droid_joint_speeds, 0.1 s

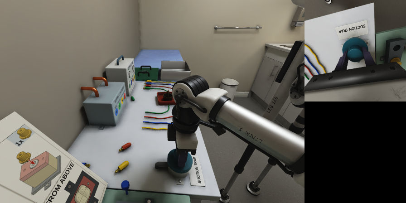R joints -57 89 82 121 87 97 133, 655 -20 69, 0 0 -100, 29 96 0, 42. Torso joints 586. Camera 805 233 438, -20 -83 -52, -97 24 -1

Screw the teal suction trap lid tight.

[-0.03, -0.01, 0.00, 0.00, 0.01, -0.02, 0.00, 0.38, 0.000]
